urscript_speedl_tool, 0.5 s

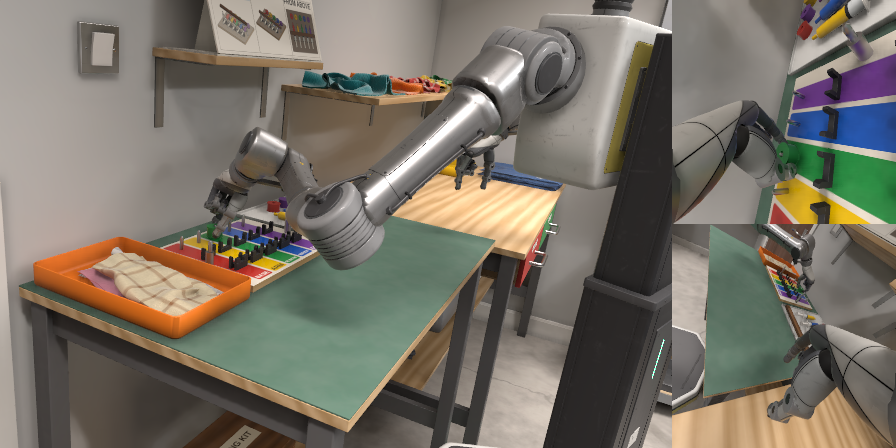R 402 304 1482, 0 100 0, -92 0 -40, 47, tips 12 8 134, 16 94 136, 7 47 81, -11 43 71. L -219 398 1171, -36 93 -13, 35 0 -94, 17, tips 15 -28 134, 17 -74 136, 7 -49 67, -11 -47 60. Base. Camera 434, 3 29 96, 99 -11 0

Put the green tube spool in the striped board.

speedl(in_tool([0.000, 0.000, 0.000, 0.00, 0.00, 0.00]), a=5) # right
rq_move(140) # right
set_thumb([0.000, 0.000, 0.000]) # right
set_index([0.000, 0.000, 0.000]) # right
set_middle([0.000, 0.000, 0.000]) # right
set_ring([0.000, 0.000, 0.000]) # right
speedl(in_tool([0.002, 0.001, 0.004, 0.00, 0.00, 0.00]), a=5) # left
rq_move(249) # left
set_thumb([0.000, 0.014, 0.003]) # left
set_index([-0.002, -0.015, 0.003]) # left
set_middle([0.000, 0.000, 0.000]) # left
set_ring([0.000, 0.000, 0.000]) # left
set_base([0.000, 0.000, 0.000])
